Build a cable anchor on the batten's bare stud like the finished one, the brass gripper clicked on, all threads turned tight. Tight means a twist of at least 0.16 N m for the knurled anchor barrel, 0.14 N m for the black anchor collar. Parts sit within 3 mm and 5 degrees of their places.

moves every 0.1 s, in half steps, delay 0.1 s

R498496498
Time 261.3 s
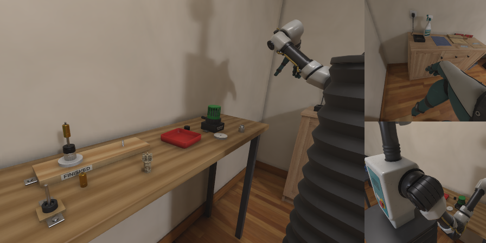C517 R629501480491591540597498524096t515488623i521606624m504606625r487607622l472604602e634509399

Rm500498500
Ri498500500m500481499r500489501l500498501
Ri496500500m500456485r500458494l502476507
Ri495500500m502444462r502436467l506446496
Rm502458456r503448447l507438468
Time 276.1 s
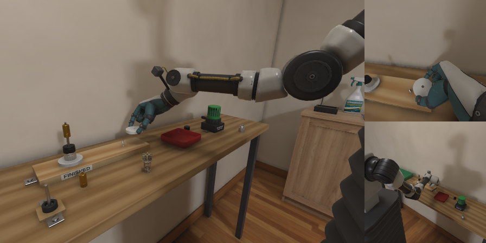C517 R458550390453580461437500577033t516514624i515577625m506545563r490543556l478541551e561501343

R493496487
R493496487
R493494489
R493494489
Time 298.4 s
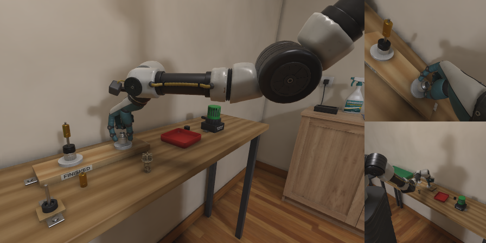C517 R450556380500600500414500552002t499535624i530559625m506544570r490542562l479541556e543500333

Rt513509499i493489496
Rt513508499i494490496
Rt514509499
Rt513511497i494489495
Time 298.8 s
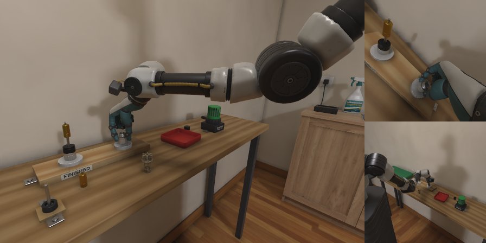C517 R450556381500600500414500552004t503533625i526560626m506544570r490542562l479541556e543500333

Rt513512497
Rt513513496i494487495
Rt512514495i495486495
Rt511515495i496486495
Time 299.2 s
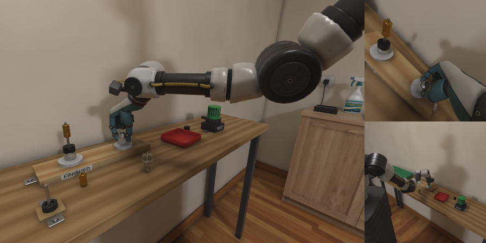C517 R450556381500600500414500552009t509530625i521563626m506544570r490542562l479541556e543500333

hold
Rt502499499i498502499
Rt501496500i499504500
Rt500496500i500505500
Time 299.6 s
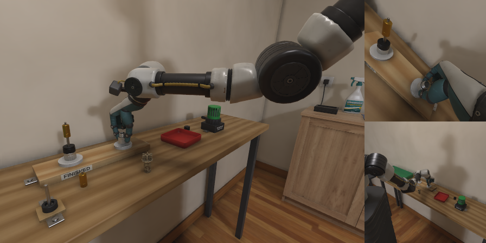C517 R450556381500600500414500552012t514528625i516566625m506544570r490542562l479541556e543500333

Rt496497500i504502500
Rt489501500i510499500
Rt485506500i513494500
Rt487508500i512493500
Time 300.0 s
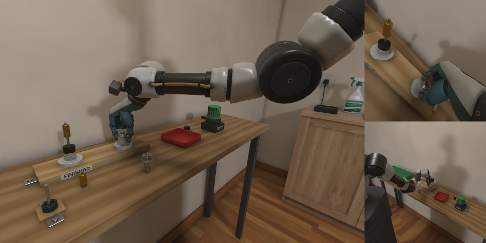C517 R450556380500600500414500552016t507525625i523568626m506544570r490542562l479541556e543500333

Rt495509499i505492499
Rt505512499i497489498
Rt512515498i493485496
Rt514509500i494489497
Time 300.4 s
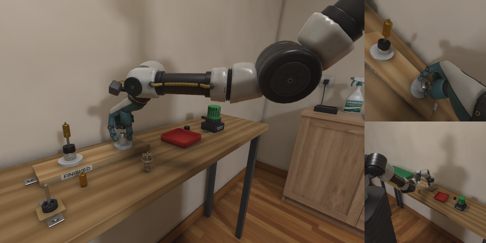C517 R450556381500600500414500552001t500535624i529559625m506544570r490542562l479541556e543500333

Rt513508499i494490496
Rt513509499i493490496
Rt512510497i493489495
Rt513511497i494488495
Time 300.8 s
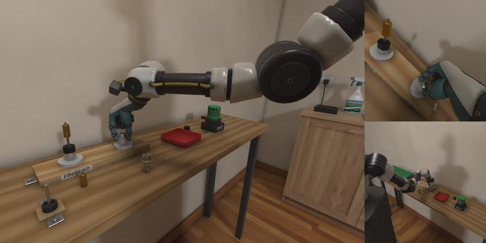C517 R450556381500600500414500552005t504533625i526561626m506544570r490542562l479541556e543500333

Rt513513496i494488495
Rt513514495i495487495
Ri495486495
Rt510516495
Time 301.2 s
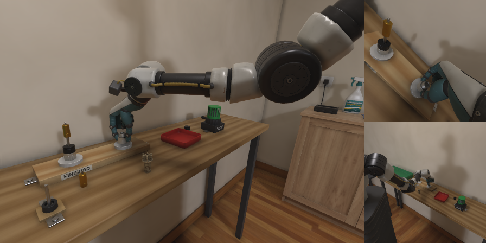C517 R450556381500600500414500552010t510530625i520564626m506544570r490542562l479541556e543500333

Rt503500499i497501499
Rt501497500i499503500
Rt500496500i499505500
Rt498497500i502503500
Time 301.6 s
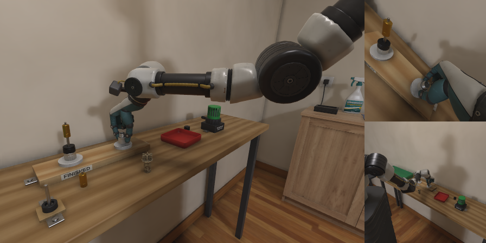C517 R450556381500600500414500552014t514527625i515567625m506544570r490542562l479541556e543500333

Rt492500500i508501500
Rt486504500i513496500
Rt485507500i513493500
Rt492509499i508492499
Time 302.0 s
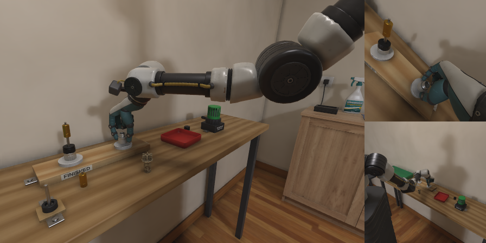C517 R450556380500600500414500552014t504527625i526567626m506544570r490542562l479541556e543500333

Rt502511499i500490498
Rt510514499i494486497
Rt512514498i492485496
Rt513509499i494489497
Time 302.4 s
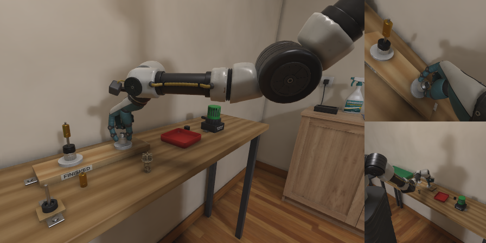C517 R450556381500600500414500552001t500535624i529558625m506544570r490542562l479541556e543500333

Ri494490496
Rt514509498i494490495
Rt513510497i493489495
Rt513512496
